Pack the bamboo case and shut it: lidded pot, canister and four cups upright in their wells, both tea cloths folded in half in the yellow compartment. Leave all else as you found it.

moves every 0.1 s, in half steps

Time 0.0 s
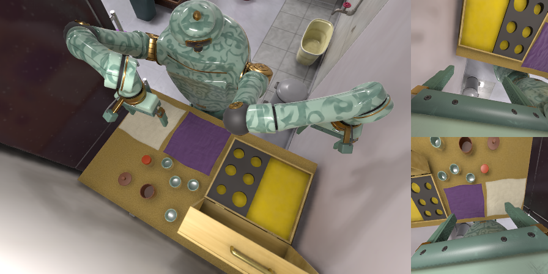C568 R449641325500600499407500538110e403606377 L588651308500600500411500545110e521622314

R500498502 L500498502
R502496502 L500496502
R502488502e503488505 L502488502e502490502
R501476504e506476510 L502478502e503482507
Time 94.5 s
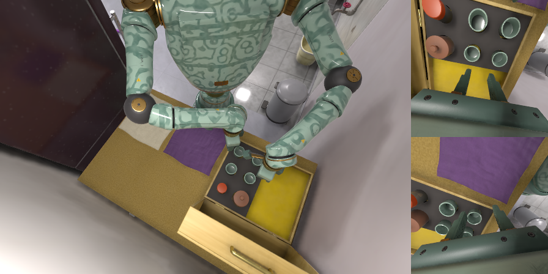C568 R517695324501600499490501599059e449622324 L549689293500600500547500588038e599620343

R399506541502532502500e401516513 L424516555
R399508541500532502500 L424516555
R397510541500532500500 L424516555
R397508541502532500500 L424516557
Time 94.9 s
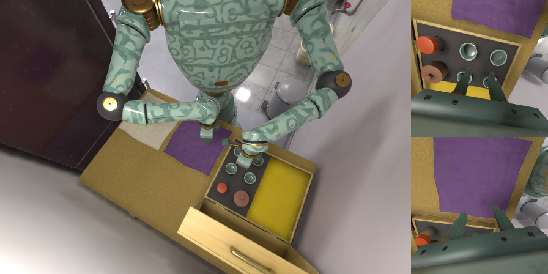C568 R495696333501600499514501599059e427625328 L533693304500600500547500588038e593623342

R399508541502532502500 L424516557500500502500
R399508541500532502500 L424516555
R401512542500530502500 L425520553
R403520540502530500479 L426528555
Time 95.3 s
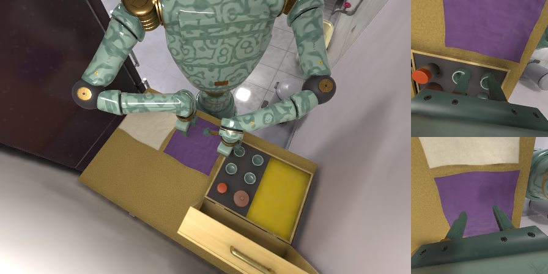C568 R474699342500600499536501593059e406625339 L516698316500600500547500588038e584626341

R421542532502524500500 L439548544
R444566522500518502500 L459570530
R471566512500510502500 L478570516
R489552504 L492552507
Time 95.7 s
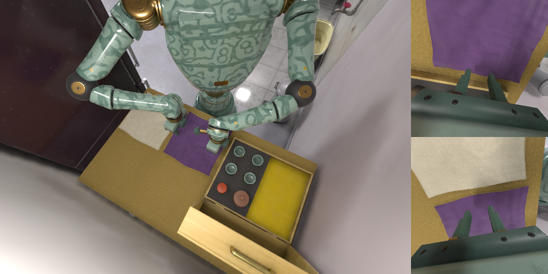C568 R463711346500600500547500588038e396628349 L508711322500600501547499588038e574635343

R498528502 L500528502
hold
R502500500 L500500500
R502500500
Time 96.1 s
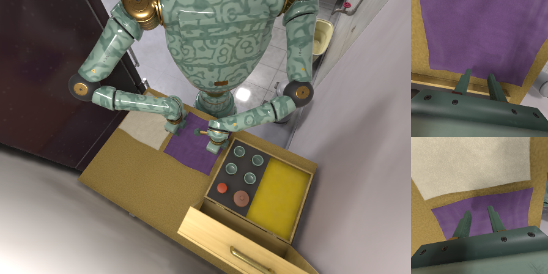C568 R463714346500600500547500588038e397630350 L508713322500600500547500588038e573637344

hold
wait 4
R502506500 L502506500500498500500
R502520500 L502522500
R500530502 L502532500
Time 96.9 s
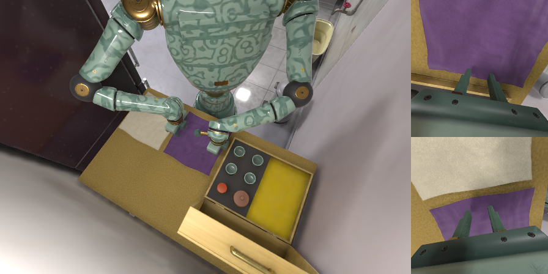C568 R463716346500600500547500588038e398631350 L509716322500600500546500589038e573638345

R500528502 L502530500
R500522502500500498500 L500522500
R500514500 L500514502
R500508500 L500508500
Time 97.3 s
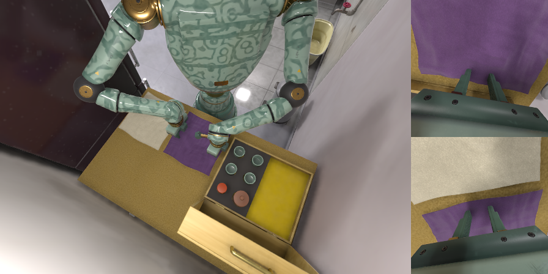C568 R463720346501600500547500588038e398633351 L509721322500600500546500589038e572641347

L500508500
R500506500
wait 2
L500506500
R500504500
L500504500
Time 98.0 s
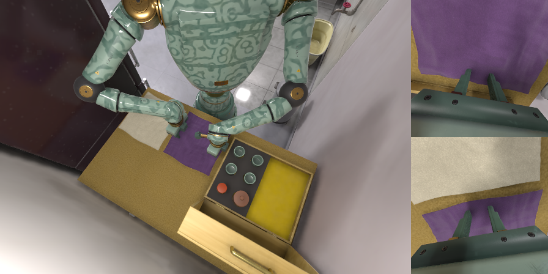C568 R463721346500600500547500588038e399633351 L509721322500600501546499589038e571641347

R500504500500500500490 L500504500500498502490
R500506500500500500490 L500506500500498502490
R500504500500500500490 L500506500500500500490
R500504500500500500490 L500506500500500500490
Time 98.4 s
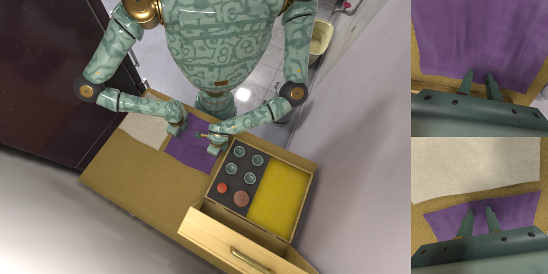C568 R463721346500600500547500588019e399634350 L509721322500600501546499589020e571641347

R498506500500500500490 L500504498500500500490
R498506500500500500490 L502504498500500500490
R498506500500500500491 L500506500498500500490
R498504500500500500495 L500506500498500502494
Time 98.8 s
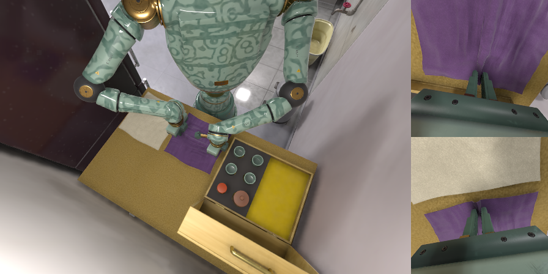C568 R463721346501600500546500589010e399634351 L509721322500600500546500589002e571641347

R498506500500500500495 L500506500500500502495
R498506500500500500495
hold
hold
hold
R498504500
hold
R498506500
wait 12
R498504500
hold
R498506500
hold
hold
hold
hold
hold
hold
hold
hold
hold
L502508500
hold
L502506500
hold
hold
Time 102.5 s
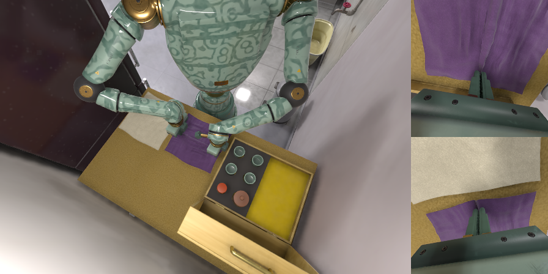C568 R463721346501600500546500589003e399634351 L509721322499600500546500589002e572641347

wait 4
R498504500 L502508500
hold
hold
R497486495 L501490494
R496466489 L500468490
R496440483 L496438483
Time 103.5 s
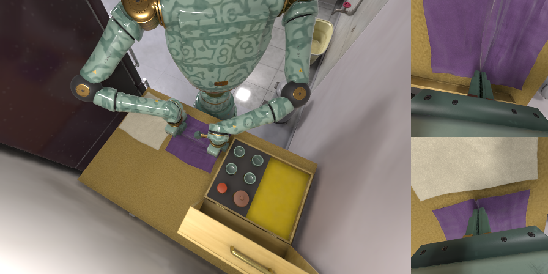C568 R463716345501600500546500589002e397632350 L508716321499600500546500589002e572639346

R494420480500500502500 L496420481500500498500
R493410478 L495412478
R495410476 L493410476
R495410478 L495410476
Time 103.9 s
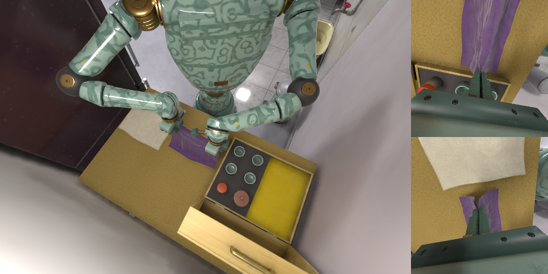C568 R462696340500600500547500588002e394622349 L507697315500600500546500589002e573629341

R493408478 L495410478
R493408478 L495410478
R493410478 L493410476
R495412478 L495414476
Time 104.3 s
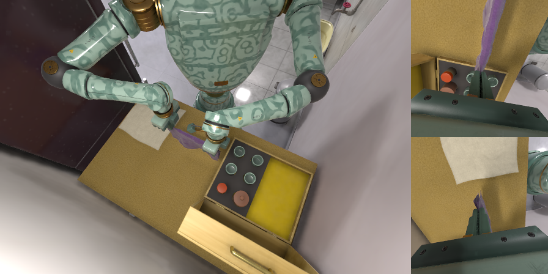C568 R460679335500600500547500588002e390612349 L506679311500600500546500589002e573617337

R495416478 L496418479
R496432483 L498434483500500498500
R496454489 L496454489
R499476496 L497478495
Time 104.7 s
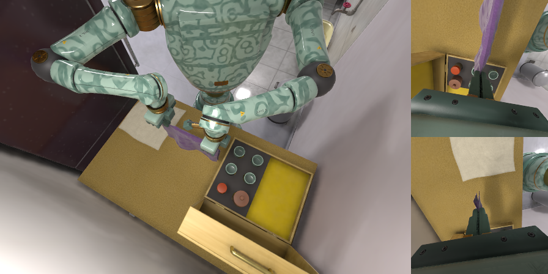C568 R459664331500600500547500588002e389605349 L504664307500600501546499589002e571607335

L500494498
hold
hold
hold
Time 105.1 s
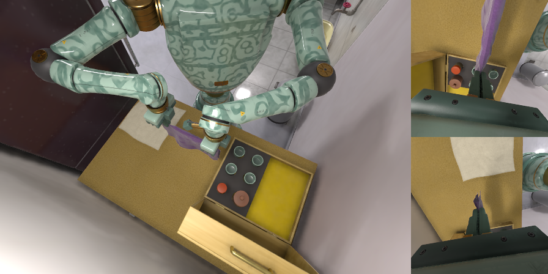C568 R460664331500600500547500588002e390604348 L505664307500600501546499589002e571607335

hold
hold
R500502502
L502500500
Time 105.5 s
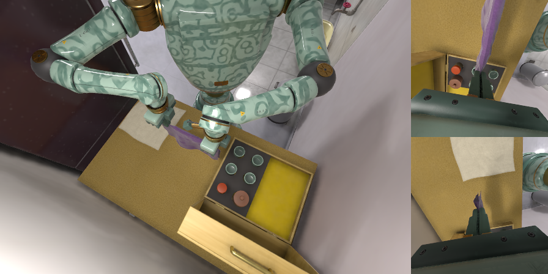C568 R460664331500600500547500588002e390604348 L505664307500600501546499589002e571607335

hold
hold
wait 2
B501500502
B503502511
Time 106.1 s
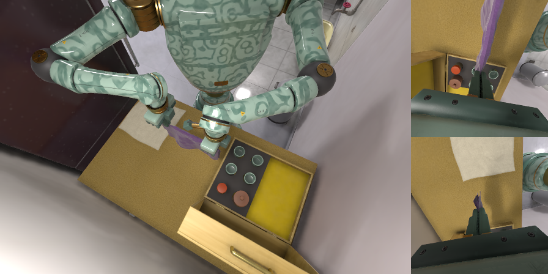C568 R460664331500600500546500589002e390604348 L505664307500600501546499589002e571607335

B507506525
R502498498 B512509541
B516512554
B519515564
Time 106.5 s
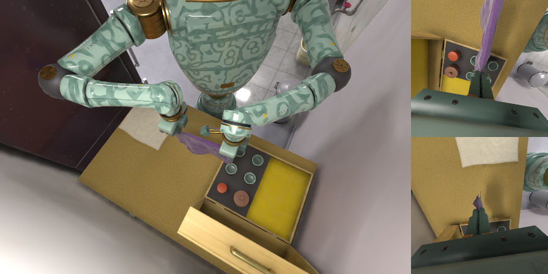C568 R474664322500600500536500593002e402604331 L521664303500600501536499593002e584607338

B520516569
R502500502500500502500 B520516570
B519515567
B517514560
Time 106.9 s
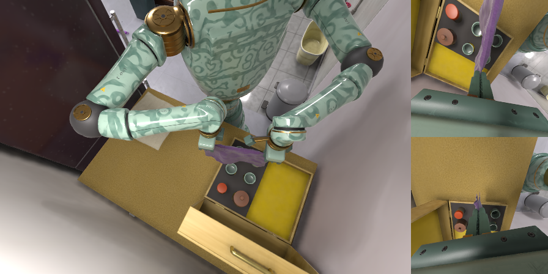C568 R499664310500600500519500598002e431604303 L549664300500600501518499598002e607607348

R498498502 B514511550
B511508536
B506504520
hold
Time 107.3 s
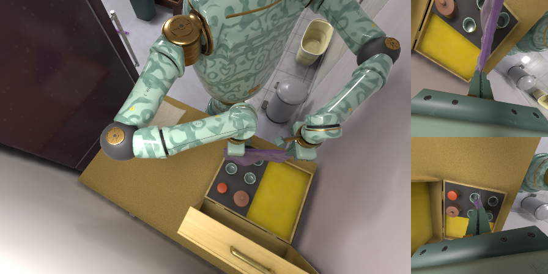C568 R520664305499600500505500600002e449604291 L571665302500600501505499600002e618607356

hold
hold
hold
hold
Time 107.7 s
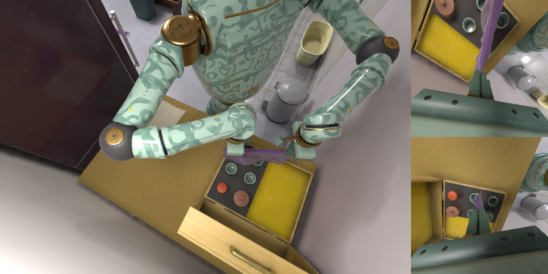C568 R519664305500600500505500600002e448604291 L570664302500600501505499600002e618607356

hold
L498498502
hold
hold
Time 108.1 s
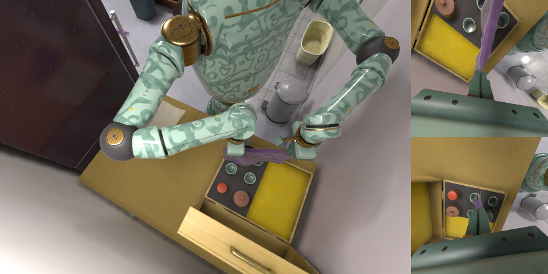C568 R519664305500600500505500600002e448604291 L570664302500600501505499600002e618607356

hold
R509498486498494500500 L509500498498494500500
R519498467496484499500 L518498494496486499500
R532500448494476501500 L529498490494476501500
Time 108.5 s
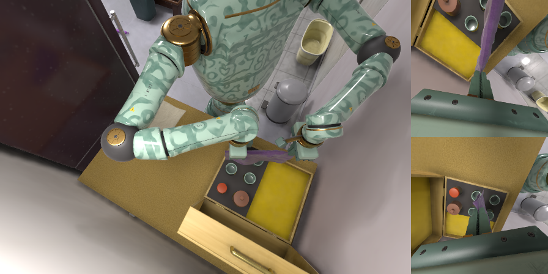C568 R521664302500600498499502600002e450604290 L572664302500600499500501600002e619607356

R544500432492468500500 L536500487492468500500
R549498425490464498500 L540500486490464498500
R552498423491464496500 L538498486490464498500
R554498422491464496500 L534498483490464498500
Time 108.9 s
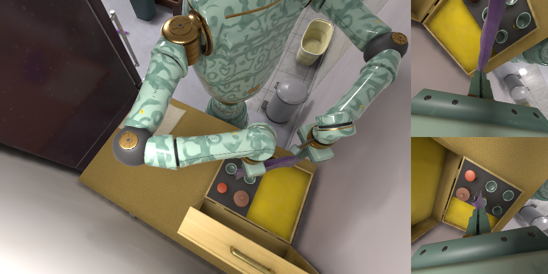C568 R531664286502600492475508596002e458602287 L580664298502600493474507596002e624606358

R558500423491462496500 L534498483490464498500
R561500425491462496500 L534498483491464496500
R563498426491464494500 L533498483491464496500
R565498426491464494500 L529496482491464496500
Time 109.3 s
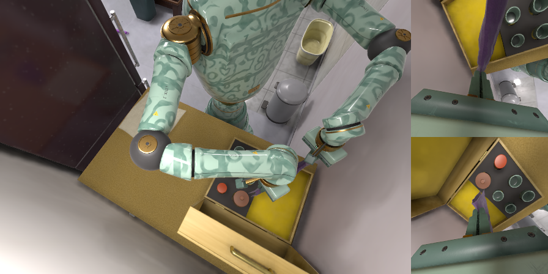C568 R542664271506599488452514587002e468602285 L586664295507599488452514587002e625604359

R567498429491464494500 L527496479491464494500
R568498431492462492500 L525498479492464492500
R570498432492462490500 L525498479492464492500
R572500434494464490500 L524498477493464492500
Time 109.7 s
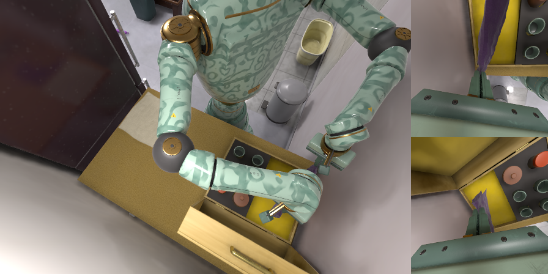C568 R558664253516598485429522567002e481602284 L593664290516597485429522567002e623602358

R573506438493464492500 L522504476493466492500
R565522449493468492500 L519520480493470494500
R554540459495476493500 L516538483495476495500
R535556473497486495500 L513554488497486497500
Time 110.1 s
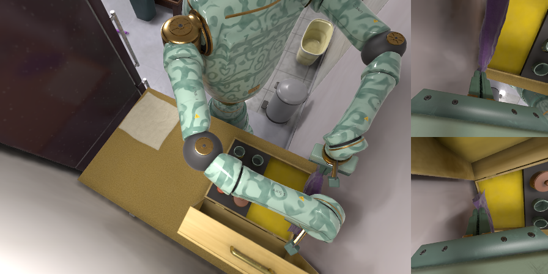C568 R570667242523596486418526550002e498607286 L597667285524596486418527550002e618604355

R519566488498492498500 L508564493498494500500
R509570496 L505570497
R506570499498500498500 L502568498
R500568502 L498566502
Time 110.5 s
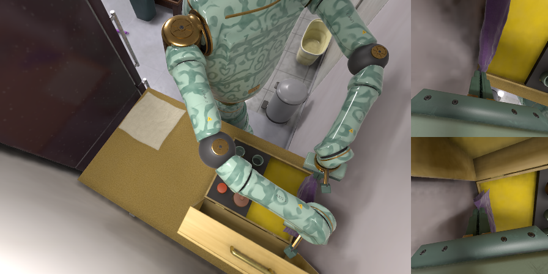C568 R575683239525596487415528545002e505615289 L599683284525596487416528546002e615613355

R490562506 L489562506
R475548513 L475550513
R461536518 L463536520
R456532523501500504500 L456530523501500504500
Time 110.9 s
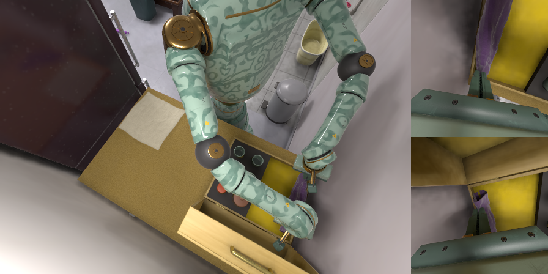C568 R570694241525596486416529545002e500621289 L594695286525596486416529546002e611620355

R458534524505500507500 L456534525505500507500
R460538524506500511500 L460538524506500511500
R458542524507500514500 L460542522507500514500e485520501
R460540522509500516500 L460542522509500516500
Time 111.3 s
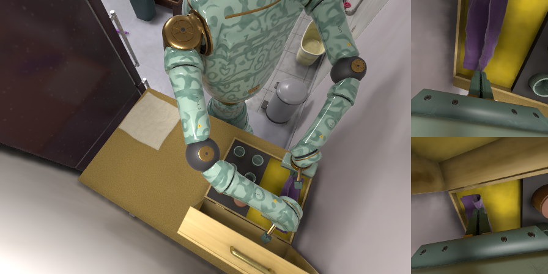C568 R561703247518598490414520546002e495624289 L585703291518598490414520547002e608624356

R460542522511500517500 L460542522509500516500
R462542522509500516500 L460540522509500516500
R462540522509500516500 L460540522509500516500
R465534519507500516500 L465536519507500516500
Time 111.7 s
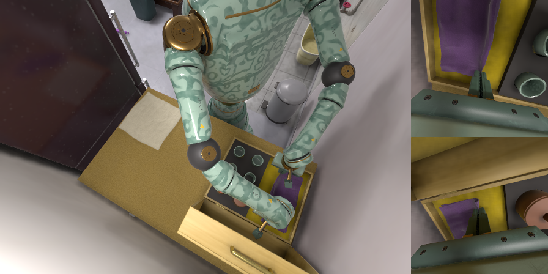C568 R553712251506600497412506547002e496627290 L577712296506600497412506548002e604630357

R470528516506500511518 L472530514506500511518
R483516511505500507500 L484516509505500507500
L495504505502500502500
hold
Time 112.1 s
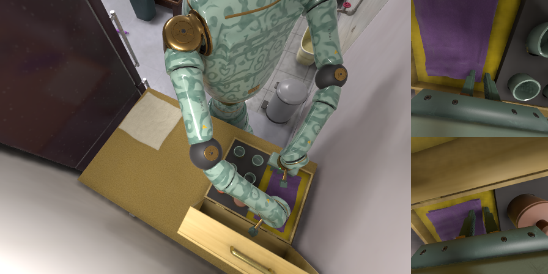C568 R549716253500600500412500547020e497628291 L573717298500600500412500548020e602633358

hold
R500500500
hold
hold
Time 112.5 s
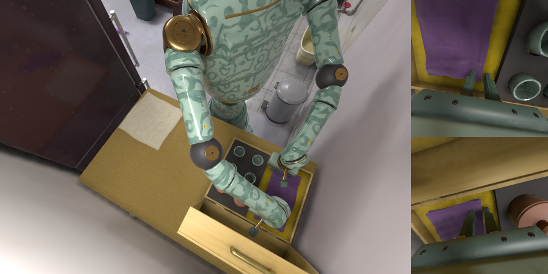C568 R549716253500600500412500547020e497628291 L573717298500600500412500548020e602633358

hold
hold
R493484505 L493486505
R488470508498500498500 L488472508498500498500
R489458504495500493500 L490460506497500493500
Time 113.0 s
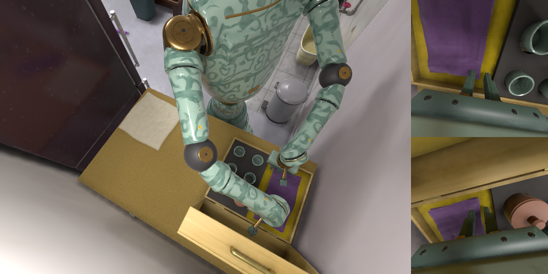C568 R547712254501600499412501547020e493626290 L572713299501600499412502548020e604632358

R496448501494500489500 L495450503494500489500
R507430495490500481500 L507430495490500481500
R515418495487500477500 L517418496487500477500e524438485
R507420516490504481500 L515422514490504481500
